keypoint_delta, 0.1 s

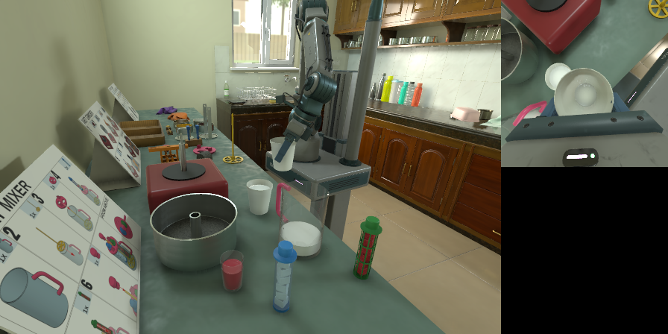R 104 271 778, -40 91 13, 33 1 94, 73. Base. Camera 447, 1 38 93, 100 -1 0

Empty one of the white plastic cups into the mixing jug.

R457531530488495516492494503 B500500500
